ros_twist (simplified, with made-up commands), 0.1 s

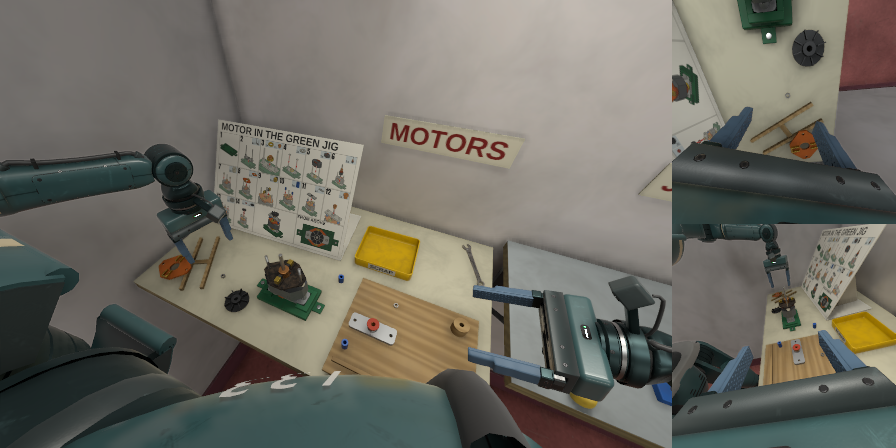R 340 -85 199, 1 95 -31, 100 -1 0, 92. L 343 459 106, -1 -1 -100, -95 32 1, 84. Base. Head 24 44. Camera 104 33 552, 66 29 -69, 41 -91 0

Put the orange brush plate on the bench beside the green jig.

right_twist: {linear: {x: 0.000, y: 0.000, z: 0.000}, angular: {x: 0.00, y: 0.00, z: 0.00}}
right_gripper: {position: 0.092}
left_twist: {linear: {x: -0.072, y: 0.206, z: -0.058}, angular: {x: 0.02, y: 0.04, z: 0.62}}
left_gripper: {position: 0.084}
cmd_vel: {linear: {x: 0.000, y: 0.000}, angular: {z: 0.00}}
head: {pan: 0.00, tilt: 0.00}
